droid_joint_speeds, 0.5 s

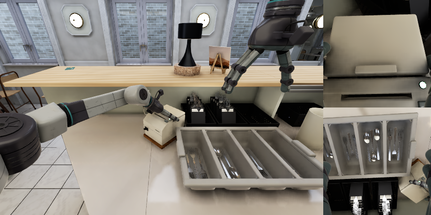R joints 159 38 -129 77 -48 106 118, 510 -244 399, 0 0 -100, 0 100 0, 126, tips 0 -75 146, 12 74 147, -12 74 147. L joints 107 16 -108 50 -57 37 -117, 818 -27 143, 52 -53 -67, -74 -67 -5, 126, tips 0 77 143, 12 -71 146, -12 -80 143. Torso joints 231. Camera 173 -1 517, 88 0 -47, 0 -100 0

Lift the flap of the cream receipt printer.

[0.00, 0.00, 0.00, 0.00, 0.00, 0.00, 0.00, 0.00, 0.000, 0.000, 0.000, 0.000, 0.000, 0.000, 0.000, 0.000, 0.000, 0.02, -0.04, -0.01, -0.06, 0.01, 0.08, 0.00, 0.07, 0.000, -0.031, 0.013, 0.000, 0.026, 0.011, 0.000, 0.024, 0.012, 0.000]
